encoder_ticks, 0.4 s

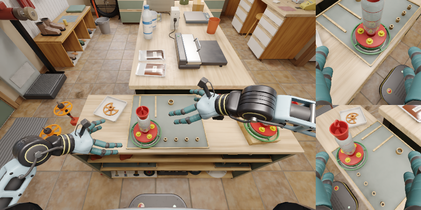R joints 69 74 -79 141 -118 43 -66, 422 -100 289, 48 57 -67, 77 -64 0, 112, tips 19 -66 131, 19 66 131, -19 66 131, -19 -66 131. L joints -39 35 16 143 -116 61 -124, 351 192 190, 48 -57 -67, -76 -65 0, 112, tips 19 66 131, 19 -66 131, -19 -67 131, -19 66 131. Torso joints 792. Base. Head 0 53. Camera 126 0 684, 61 0 -80, 0 -100 0
2837,2891,1150,3650,704,2542,1297,112,19,-66,131,19,66,131,-19,66,131,-19,-66,131,1604,2451,2233,3674,728,2744,634,112,19,66,131,19,-66,131,-19,-67,131,-19,66,131,792,0,0,2048,2047,2648

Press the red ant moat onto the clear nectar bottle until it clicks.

done
